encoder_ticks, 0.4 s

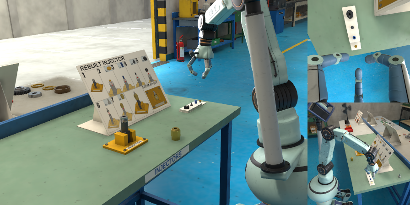R joints 34 4 103 15 62 -1, 378 -208 985, 10 8 -99, 77 -64 3, 39, tips 0 -33 136, 21 12 133, -21 12 133. Torso joints 155. Base. Camera -399 1185 1382, 58 -75 -31, -80 -60 -4
2435,2097,3218,2220,2753,2038,39,0,-33,136,21,12,133,-21,12,133,155,0,0,2048

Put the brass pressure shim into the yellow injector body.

2381,2147,3242,2126,2694,2085,25,0,-23,133,17,9,133,-17,10,133,155,0,0,2048
